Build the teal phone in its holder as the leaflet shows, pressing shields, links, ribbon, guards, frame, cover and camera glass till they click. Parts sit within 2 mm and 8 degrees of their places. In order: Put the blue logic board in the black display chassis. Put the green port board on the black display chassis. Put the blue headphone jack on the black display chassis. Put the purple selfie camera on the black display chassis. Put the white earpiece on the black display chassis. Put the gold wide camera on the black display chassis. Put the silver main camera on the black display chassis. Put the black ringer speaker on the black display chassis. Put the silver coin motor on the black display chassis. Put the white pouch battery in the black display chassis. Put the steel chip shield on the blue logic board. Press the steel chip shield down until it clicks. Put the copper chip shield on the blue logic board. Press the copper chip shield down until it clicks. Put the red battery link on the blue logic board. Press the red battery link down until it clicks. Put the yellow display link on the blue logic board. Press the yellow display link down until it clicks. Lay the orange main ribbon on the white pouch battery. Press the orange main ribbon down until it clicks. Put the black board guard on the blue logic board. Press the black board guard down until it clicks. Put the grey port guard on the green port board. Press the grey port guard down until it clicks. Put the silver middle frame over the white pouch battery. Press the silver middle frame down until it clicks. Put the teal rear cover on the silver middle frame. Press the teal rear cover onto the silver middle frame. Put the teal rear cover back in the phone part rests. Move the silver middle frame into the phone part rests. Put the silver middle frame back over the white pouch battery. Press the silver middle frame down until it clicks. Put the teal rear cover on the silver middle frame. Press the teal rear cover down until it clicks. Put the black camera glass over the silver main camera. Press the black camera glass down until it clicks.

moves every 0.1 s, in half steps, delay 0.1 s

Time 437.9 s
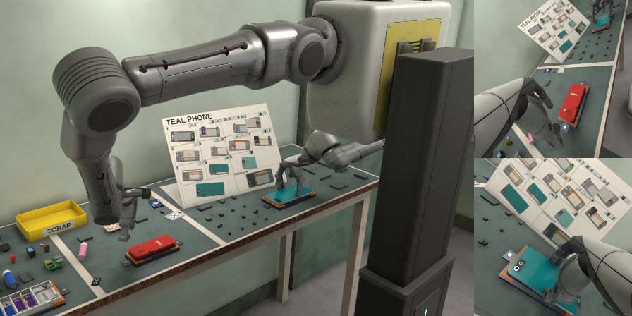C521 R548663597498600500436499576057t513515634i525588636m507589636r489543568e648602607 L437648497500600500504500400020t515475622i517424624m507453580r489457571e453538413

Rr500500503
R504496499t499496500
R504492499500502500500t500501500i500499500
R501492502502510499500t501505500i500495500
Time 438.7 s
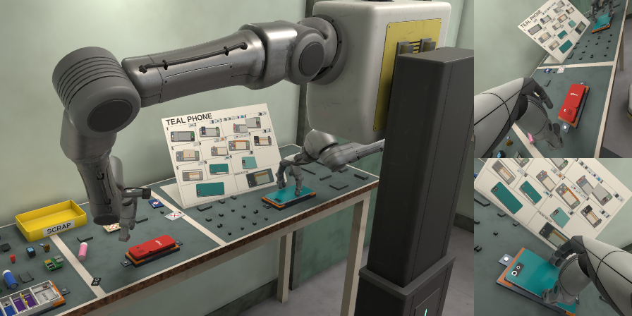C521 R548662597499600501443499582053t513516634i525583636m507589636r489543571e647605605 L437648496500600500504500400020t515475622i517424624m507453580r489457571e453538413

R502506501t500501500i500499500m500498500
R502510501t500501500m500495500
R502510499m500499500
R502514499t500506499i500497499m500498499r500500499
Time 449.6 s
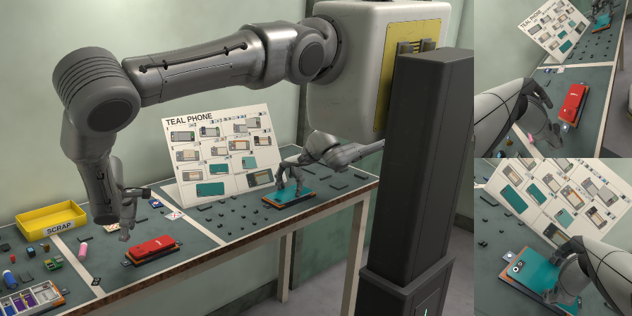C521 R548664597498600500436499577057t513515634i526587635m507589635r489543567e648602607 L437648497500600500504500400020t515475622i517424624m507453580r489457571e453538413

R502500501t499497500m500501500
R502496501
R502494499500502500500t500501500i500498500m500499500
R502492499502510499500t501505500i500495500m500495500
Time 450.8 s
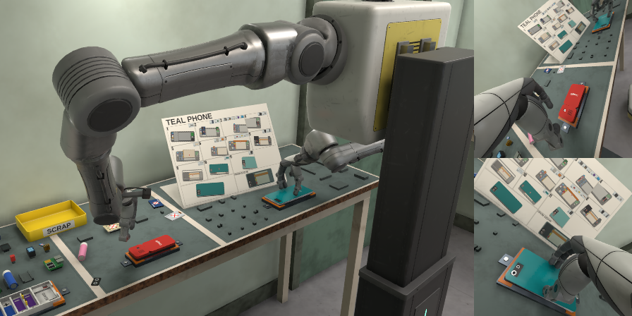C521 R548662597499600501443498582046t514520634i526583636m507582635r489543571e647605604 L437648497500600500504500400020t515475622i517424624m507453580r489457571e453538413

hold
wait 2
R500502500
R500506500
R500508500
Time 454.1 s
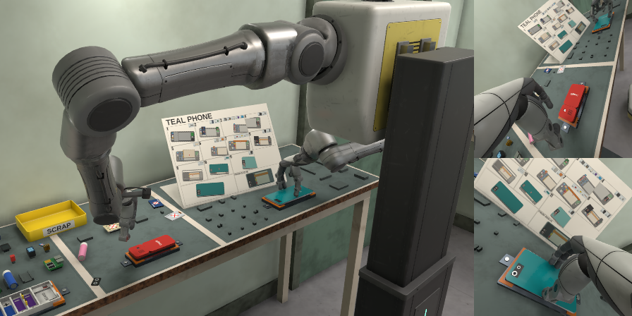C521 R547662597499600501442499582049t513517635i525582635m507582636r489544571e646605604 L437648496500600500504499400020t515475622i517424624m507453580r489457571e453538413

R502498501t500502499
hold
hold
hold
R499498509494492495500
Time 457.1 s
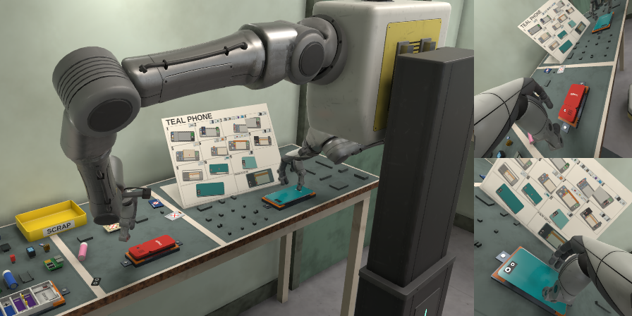C521 R550660600501600499436501577047t513519634i525582635m507582635r489544571e650600609 L437648497500600500504500400020t515475622i517424624m507453580r489457571e453538413

hold
hold
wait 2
R504498499
hold
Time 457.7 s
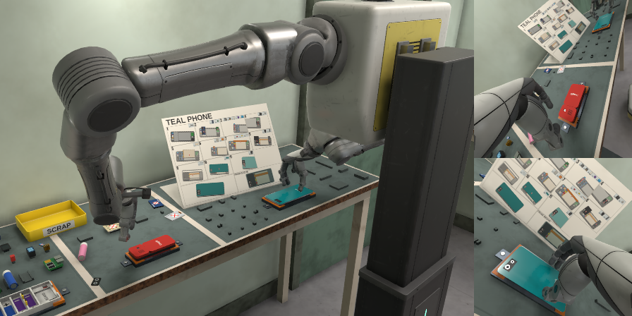C521 R551660600501600499436501577047t513519634i525582635m507582635r489544571e651600609 L437648497500600500504500400020t515475622i517424624m507453580r489457571e453538413

hold
hold
R497502497502502501500t499496500i500504500m500504500
R493504492503502503500t499493500i500507500m500507500
R488508487503500503500t499493500i500507500m500508500e486512494
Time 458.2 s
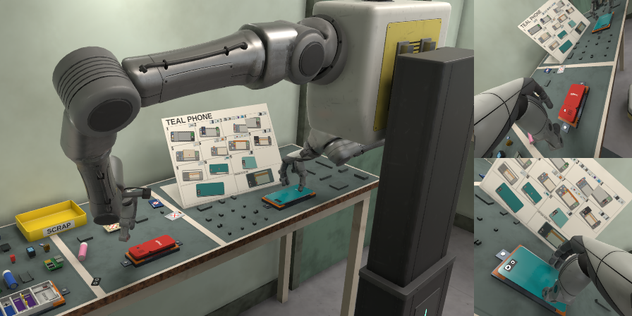C521 R550660599500600500437500577054t513516634i525586635m507586635r489544571e650601608 L437648497500600500504499400020t515475622i517424624m507453580r489457571e453538413

R487514485t499495500i500505500m500505500e484512495
R491516490501500502500e488510493
R499516496501500502500
R502510499
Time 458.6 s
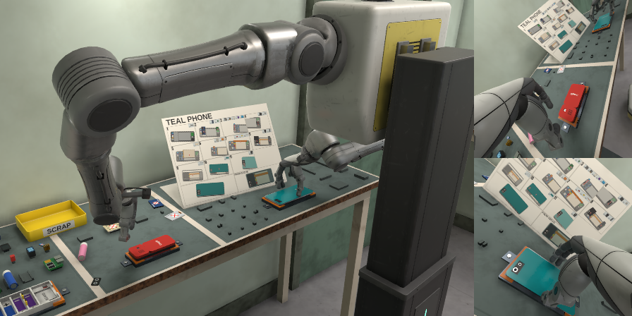C521 R548663597499600501437498577063t512511634i525591635m507591635r489544571e648603606 L437648497500600500504500400020t515475622i517424624m507453580r489457571e453538413

R502506499
R502502499501500502500
hold
hold
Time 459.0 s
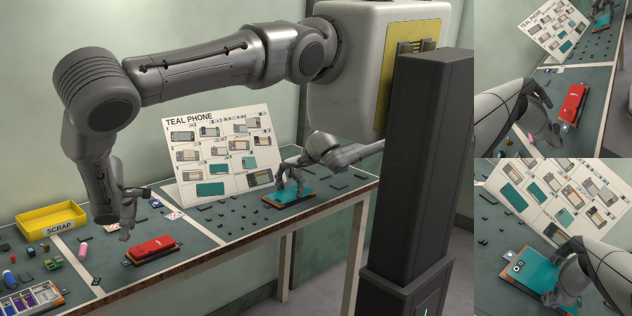C521 R548664597499600501436498577063t512511634i525591635m507591635r489544571e648603606 L437648497500600500504500400020t515475622i517424624m507453580r489457571e453538413

hold
Rt501505500i500496500m500497500
Rt501506500i500495500m500495500
Ri500495500
Ri500495500m500499500
Rt501505500i500495500
Ri501500500
hold
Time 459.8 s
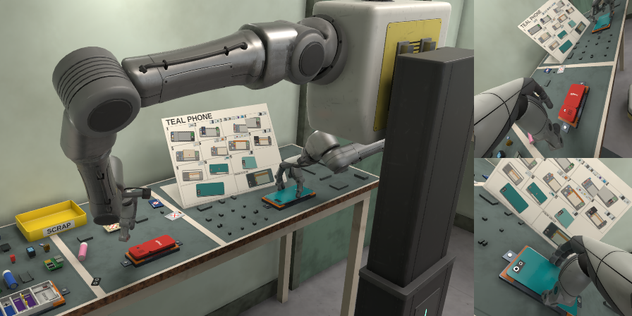C521 R548664597498600501436498577056t513515634i526586635m507589635r489544571e648603606 L437648497500600500504500400020t515475622i517424624m507453580r489457571e453538413

Rt501504500i500501500
Rt501504500
hold
Rt501504500
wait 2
Rt500502500i500499500
Rt500506500i500497500m500497500r500500499
Rt500509499i499495499m500495499r500500497
Rt500509499
R502498499t500509499i499496500r500500497
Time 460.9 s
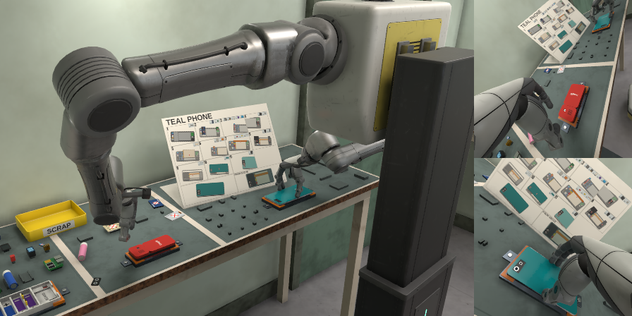C521 R548664597498600501436498577056t513516634i526586635m507589635r489544568e648603606 L437648497500600500504500400020t515475622i517424624m507453580r489457571e453538413

R502492499t500509499r500500497
R502486499t500509499r500500497
R502480499t500509499r500500497
R502474501
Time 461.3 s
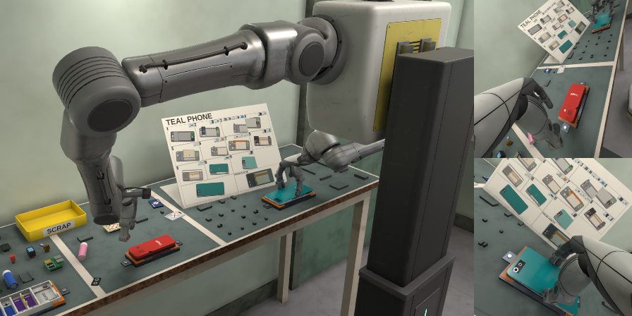C521 R548662597498600501436498577056t513516634i525586636m507589635r489544565e648603606 L437648497500600500504500400020t515475622i517424624m507453580r489457571e453538413

R504478501t500509499r500501497
hold
hold
Rt500509499r500501498
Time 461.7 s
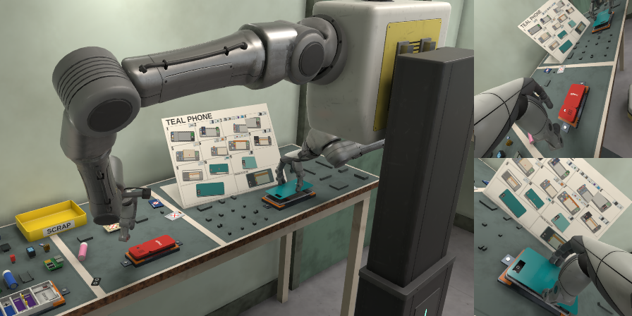C521 R548659597498600502436498577056t513516634i525586636m507589635r489545562e648603607 L437648497500600500504500400020t515475622i517424624m507453580r489457571e453538413

R502498499
R502502499t501512498i500494499m500494499r500501499
R502510501499502498500t501513498r499501499
R502516501t501514498i500493499e494502500
R502514499500502500500t501514498e496502501
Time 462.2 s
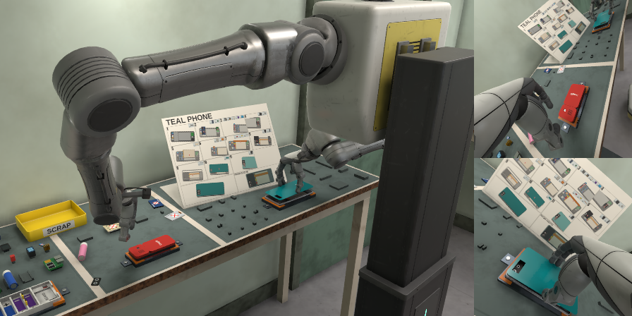C521 R548661597499600501437499578056t513516634i526586635m507589635r489546560e648603606 L437648497500600500504500400020t515475622i517424624m507453580r489457571e453538413

R502510499t501514498
R502510499t501514498
Rt501514498
R502504499t501514498
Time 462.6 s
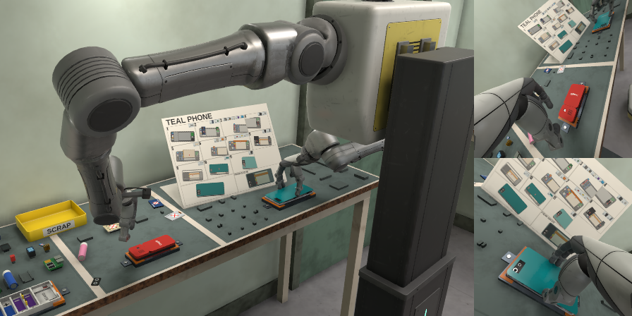C521 R548663597499600501437498578056t513516634i526586635m507589635r488546560e647604606 L437648497500600500504500400020t515475622i517424624m507453580r489457571e453538413

R502504501t501514498
Rt501514498
Rt501512499i499494499r501500501
Rt500506500i499498500m500497500r501498505
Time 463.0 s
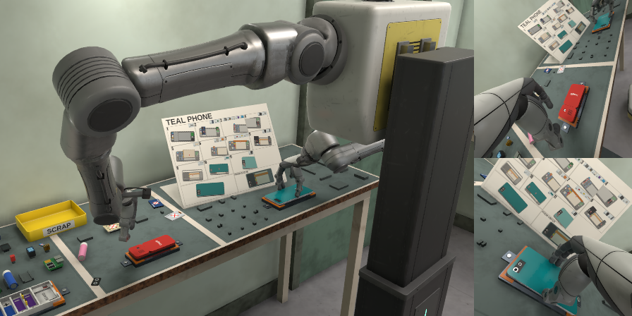C521 R548664597499600501437498578056t513516634i526586635m507589635r489546560e648604606 L437648497500600500504500400020t515475622i517424624m507453580r489457571e453538413

Rt500499500i500502500m500499500r501497507
Rt499496500i500503500m500501500r500499506
Rt499495500i500504500r500499506
Rt499495500i500502500r500500505
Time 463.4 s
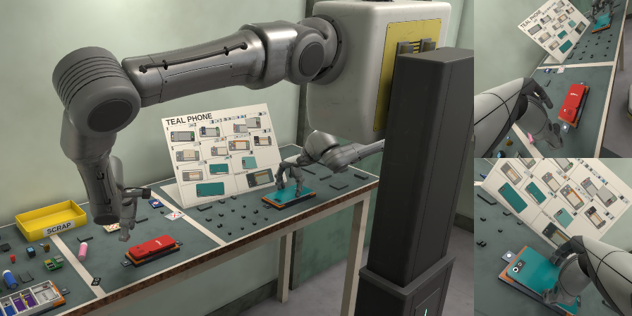C521 R548663597499600501437498578059t513514634i526589635m507590635r489544568e647604606 L437648497500600500504500400020t515475622i517424624m507453580r489457571e453538413

R504500499
Rt499497500
R504498499
R502492499
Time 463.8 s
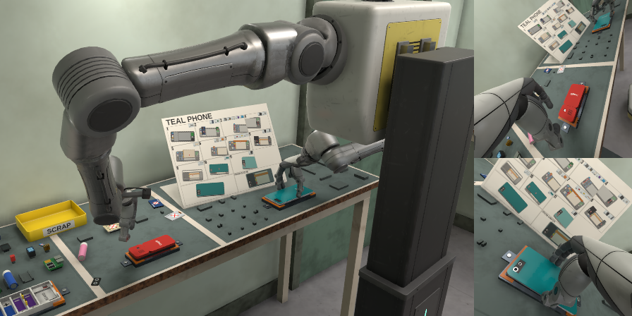C521 R548663597499600501437498578063t512511634i526590635m507590635r489544571e648604606 L437648497500600500504500400020t515475622i517424624m507453580r489457571e453538413

R502490499500504500500t501504500i500496500m500497500
R500494500500510500500t501505500i500495500m500495500
R500498500500512500500i500495500
Rt501504500i500496500m500495500
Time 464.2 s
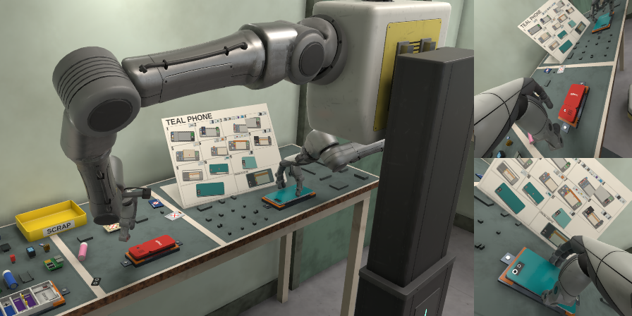C521 R548662597499600501442499581055t513514634i526585635m507586635r489544571e647605604 L437648497500600500504500400020t515475622i517424624m507453580r489457571e453538413

Rt501504500
Rt500502500i500499500m500499500
Rt500507499i500496499m500497499r500500498
Rt500501500i500499500m500499500r500499500
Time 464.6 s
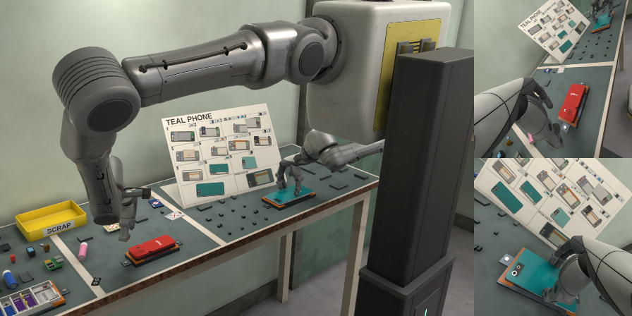C521 R548662597499600501442498582046t514520634i526581635m507582635r489544570e646605604 L437648497500600500504500400020t515475622i517424624m507453580r489457571e453538413

Rt500503500i500498500m500498500
Rt500498501i500502501m500501501r500500501
Rt500499500i500501500m500501500
R502500501
R502502501
R502504501
R504506499
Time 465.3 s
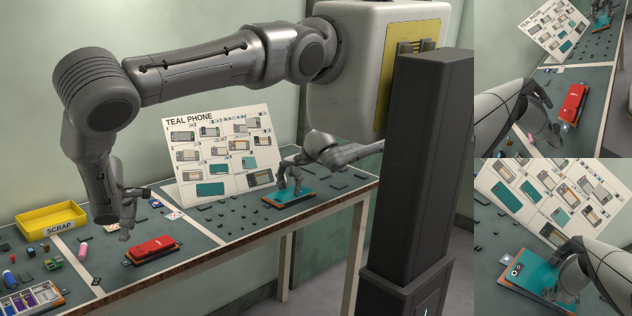C521 R548663597499600501442498582047t513519634i526582635m507583635r489544571e646605604 L437648497500600500504500400020t515475622i517424624m507453580r489457571e453538413

R504506499
R504508499
hold
hold
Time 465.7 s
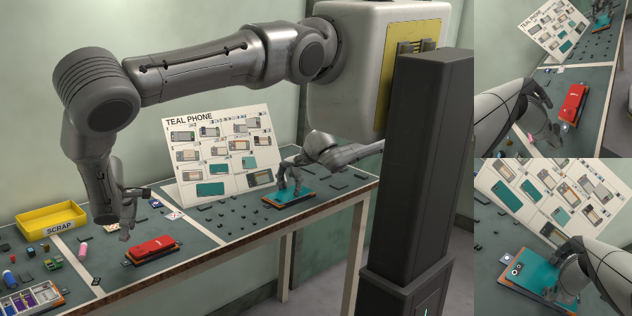C521 R548663597499600501442499582047t514519634i526583635m507583635r489544571e647605604 L437648496500600500504500400020t515475622i517424624m507453580r489457571e453538413

R504510499t500499501
R506512498501500502500
R506514498
R506514500
hold
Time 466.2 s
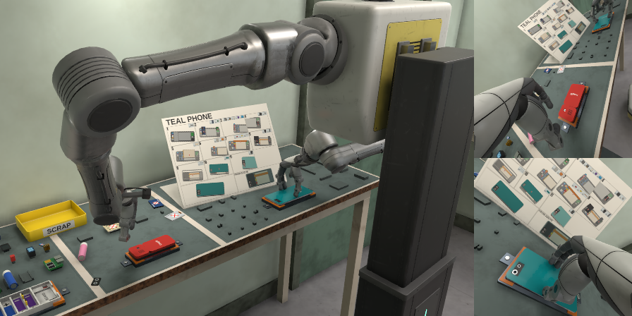C521 R548663597499600501442499582046t514520634i526583635m507583635r489544571e647605604 L437648496500600500504500400020t515475622i517424624m507453580r489457571e453538413

Rt500498501
hold
R506514500t500497501
hold
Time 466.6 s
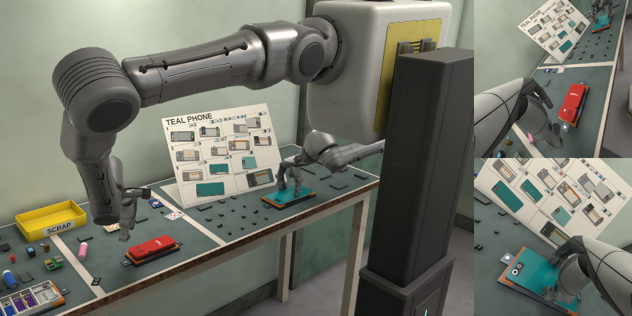C521 R548663597499600500442499582047t513519634i526583635m507583635r489544571e647605604 L437648496500600500504500400020t515475622i517424624m507453580r489457571e453538413

hold
R504512501
R504510501
R504508501
R504504499
R504502499
R502498499t500498500e497498503
R502496499
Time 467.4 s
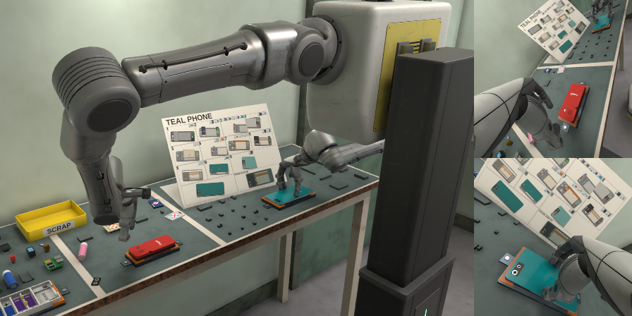C521 R548663597499600501442499582048t513519635i526583635m507583635r489544571e647605604 L437648497500600500504499400020t515475622i517424624m507453580r489457571e453538413

R502492499t500499499
Rt500501499
hold
Rt500501500
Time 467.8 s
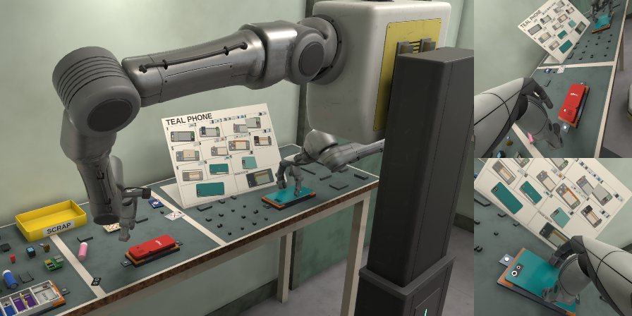C521 R548662597499600501442498582048t513518634i526583635m507583635r489544571e647605604 L437648497500600500504500400020t515475622i517424624m507453580r489457571e453538413

hold
hold
R495498512494490495500
R491496524489484491500
R489498524491488492500
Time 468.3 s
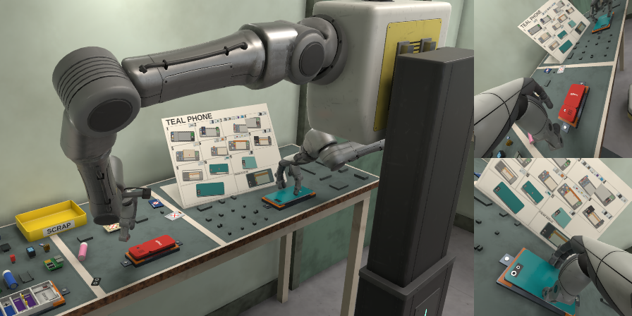C521 R547662599502600498438503578048t513518634i526583635m507583635r489544571e645603608 L437648496500600500504500400020t515475622i517424624m507453580r489457571e453538413

R494504514
R499508504498498501500
R502508499
R503506497
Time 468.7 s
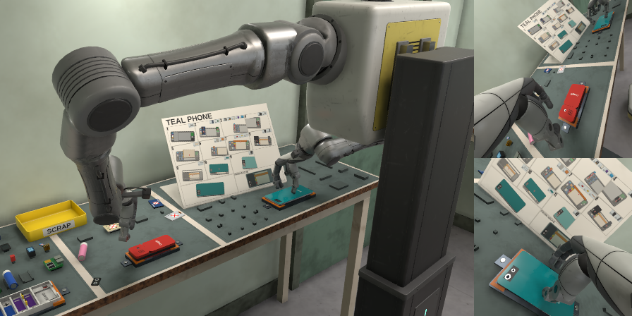C521 R545663601503600496436505576048t513518634i526583635m507583635r489544571e645602610 L437648497500600500504500400020t515475622i517424624m507453580r489457571e453538413

R505502496
hold
hold
hold
R504500499502502499500
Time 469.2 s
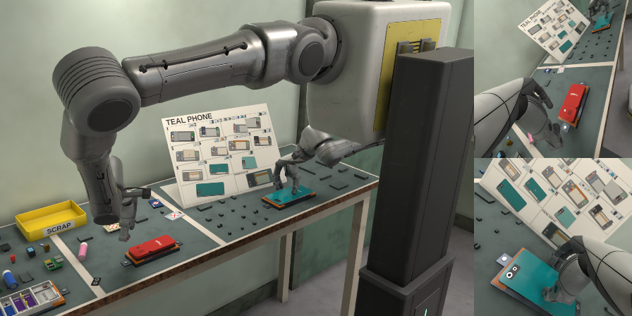C521 R546664600503600496436505576048t513518634i526583635m507583635r489544571e645602609 L437648497500600500504499400020t515475622i517424624m507453580r489457571e453538413

R505500496
R507500496
R507500496
hold
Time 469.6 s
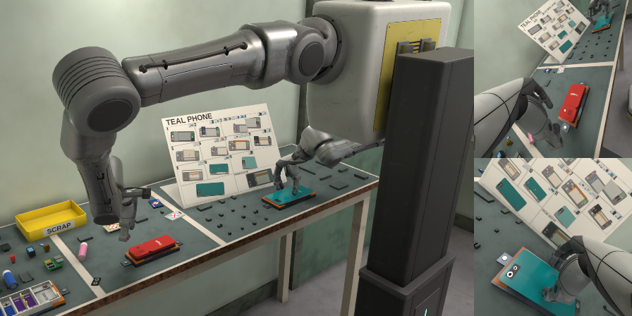C521 R546664600504600497437505577048t513519634i526583635m507583635r489544571e645602609 L437648497500600500504500400020t515475622i517424624m507453580r489457571e453538413

hold
hold
R501494502
R499490502498500501500t500498500i500502500m500502500
R500484500t499494500i500506500m500506500e497492509
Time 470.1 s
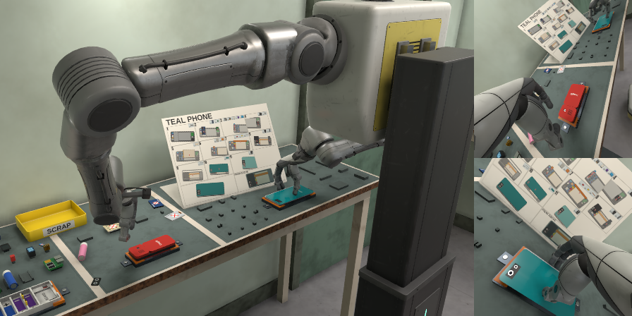C521 R546663600504600496436505577048t513519634i526583635m507583635r489544571e645602609 L437648497500600500504500400020t515475622i517424624m507453580r489457571e453538413

R505484494501500502500t499493500i500508500m500508500e500494506
R510492486506500506500t499494500
R515502481511498509500
R512506484509498508500
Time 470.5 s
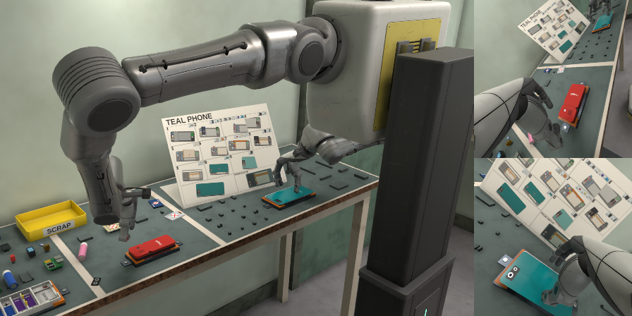C521 R547661598501600498436502577062t512512634i526590635m507591635r489544571e647602608 L437648497500600500504500400020t515475622i517424624m507453580r489457571e453538413

R506506494
R502508499
R501510502
R502510501
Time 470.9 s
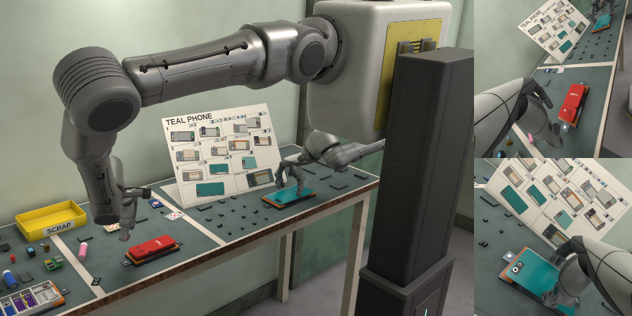C521 R548663597499600501436498577063t512511634i526591635m507591635r489544571e648603606 L437648497500600500504500400020t515475622i517424624m507453580r489457571e453538413

R502506499
hold
R502502499
hold
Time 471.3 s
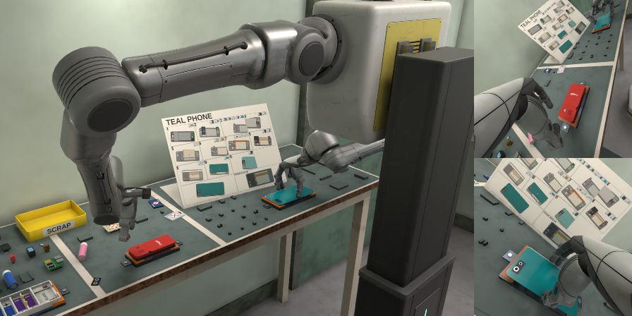C521 R548664597499600501436498577063t512512634i526591635m507591635r489544571e648603606 L437648496500600500504500400020t515475622i517424624m507453580r489457571e453538413

hold
Rt500503500i500498500m500498500
Rt501506500i500495500m500495500
Ri500495500
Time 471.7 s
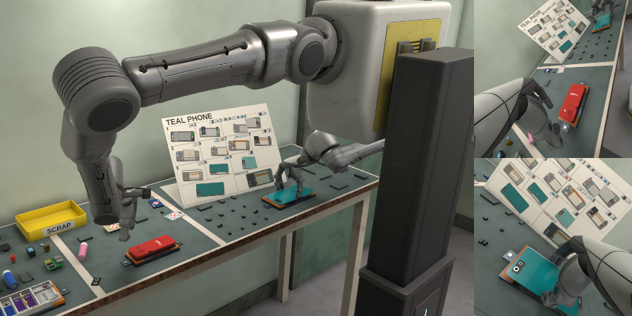C521 R548664597499600501436499577061t512512634i526589635m507589635r489544571e648603606 L437648497500600500504500400020t515475622i517424624m507453580r489457571e453538413

Ri500495500m500495500
Rt500501500i500495500m499500500
Ri500499500
Rt500506500i500498500m500498500r500500499
Rt500508500i500497500m500496500r500500497
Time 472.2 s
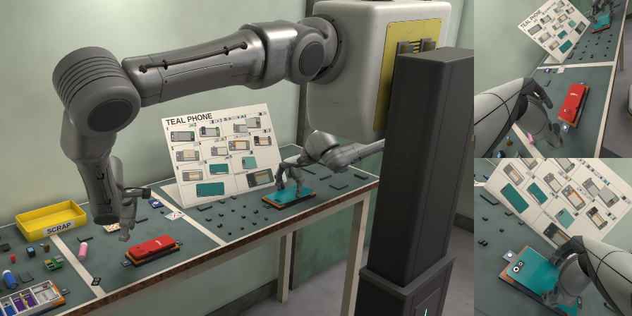C521 R547664597499600501436498577058t512513634i526586635m506588635r489544571e648603606 L437648497500600500504500400020t515475622i517424624m507453580r489457571e453538413

Rt500508500
R504500501t500508499m500496499r500500497
R504496501t500508499i500496500r500500497
R504490499t500508499r500500497
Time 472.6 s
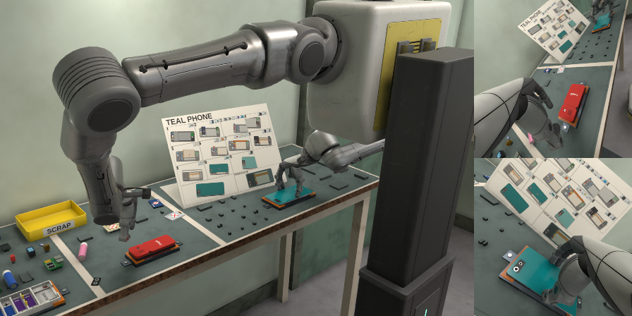C521 R548664597499600501436498577056t513515634i526586636m507588635r489544567e648603606 L437648497500600500504500400020t515475622i517424624m507453580r489457571e453538413

R502482499
R502476499t500508499r500501497
R502476499
R502484499
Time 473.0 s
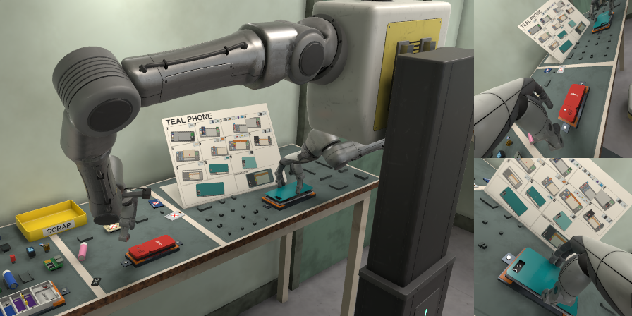C521 R548660597498600501436498577056t513515634i526586636m507588635r489544564e648603607 L437648497500600500504500400020t515475622i517424624m507453580r489457571e453538413

Rt500508499r500501497
R502498501
hold
R504498501t500508499r499501499
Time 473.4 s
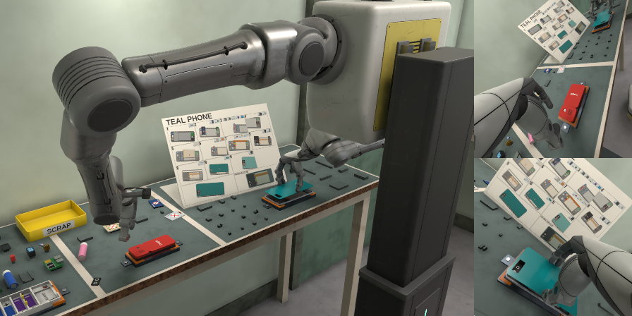C521 R548659597499600501436498577056t513515634i526586636m507588635r489545561e648602607 L437648497500600500504500400020t515475622i517424624m507453580r489457571e453538413

R507494510e504490511
R513490523502500501500e512482517
R523492541e523470522
R533498555e537462524
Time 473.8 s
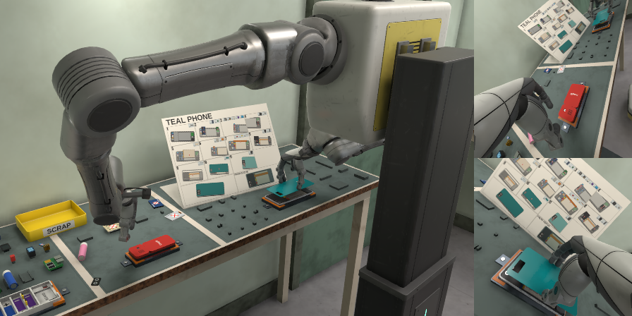C521 R550658602498600502436497577056t513515634i526586636m507588635r488546560e651599610 L437648497500600500504500400020t515475622i517424624m507453580r489457571e453538413

R546500574e547446530
R553500586e554436532
R556500596e554428532
R557502598e549428529
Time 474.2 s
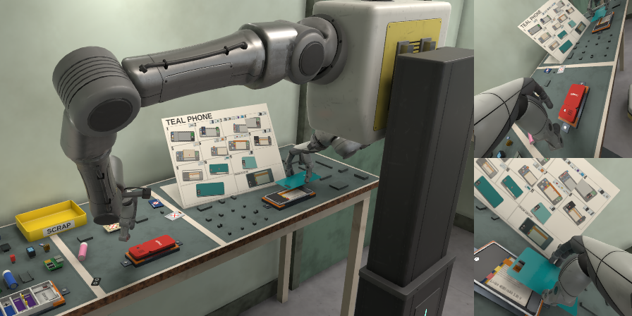C521 R560658618498600502436497577056t513515634i526586636m507588635r488546560e661586616 L437648497500600500504500400020t515475622i517424624m507453580r489457571e453538413

R557500598e545430524
R559500597500502500500e539434519
R559498597e534438517
R558500595e527442515
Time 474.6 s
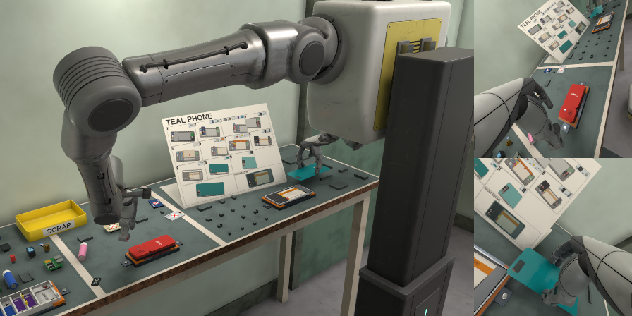C521 R572658638498600502436498577056t513515634i526586636m507588635r488546560e670572620 L437648497500600500504500400020t515475622i517424624m507453580r489457571e453538413

R556500596500500500500
R551500597
R526500599
R495498600
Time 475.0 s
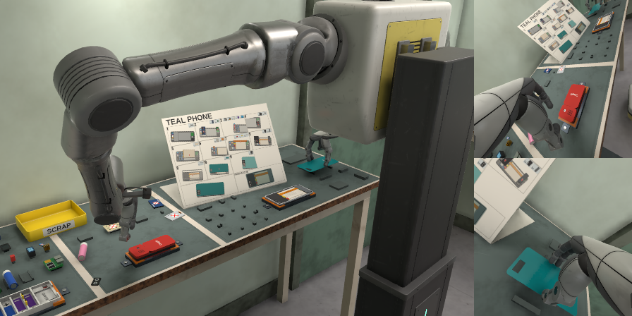C521 R581659658498600501436498577056t513514634i526586636m507588635r488546560e672564623 L437648497500600500504500400020t515475622i517424624m507453580r489457571e453538413

R462498595
R439498588500500500500e427508543
R427498583e417510544
R430500580e416510538
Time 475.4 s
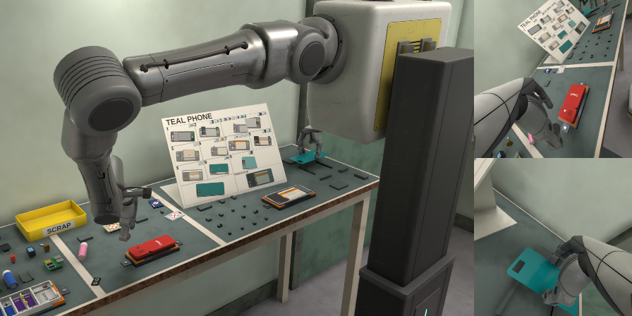C521 R569659680498600500436499577056t513515634i526586636m507588635r488546560e659564631 L437648497500600499504499400020t515475622i517424624m507453580r489457571e453538413

R449510559
R469520535
R490522514
R499518502
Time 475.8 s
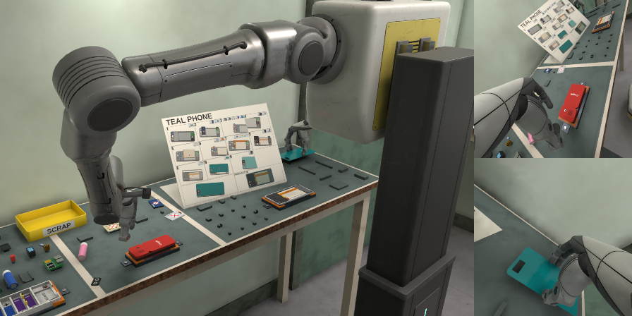C521 R563663687498600500436499577056t513515634i526586636m507588635r488546560e649568634 L437648497500600499504499400020t515475622i517424624m507453580r489457571e453538412

R502516499
R501516498
R501512498
R502508499t500508500
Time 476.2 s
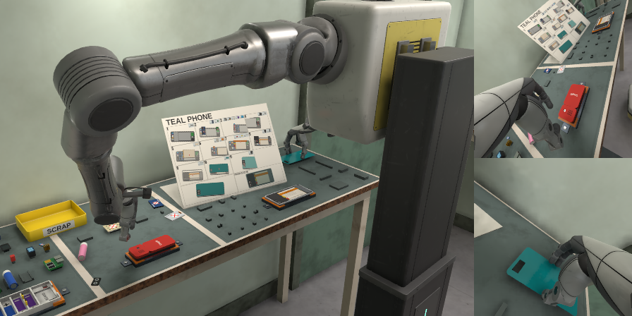C521 R563666687498600501436498577056t513515634i526586636m507588635r488546560e648571633 L437648497500600499504499400020t515475622i517424624m507453580r489457571e453538412

Rt500505500i499498500m500497500r501499502
Rt500501500i499502500m500499500r501499506
Rt500498500i500504500m500501500r501496508
Rt500497500i500504500m500502500r500497508
